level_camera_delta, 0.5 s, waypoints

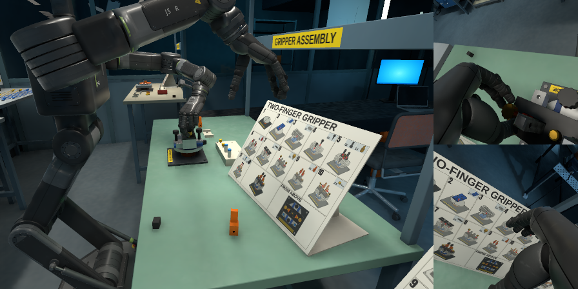R 93 100 608, 0 100 0, 98 0 20, 96, tips 15 -12 123, 21 106 124, 4 106 125, -13 107 122, -28 104 102. L -109 298 927, 0 100 0, 47 0 88, 21, tips 15 -28 124, 24 -64 125, 7 -64 125, -10 -40 66, -22 -40 59. Base. Camera 429, 0 35 94, 100 0 0

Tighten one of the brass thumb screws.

R500500500t500500500 L500500499500509500480t503466486i498514495m498515494r500500495l501500497 B500500500
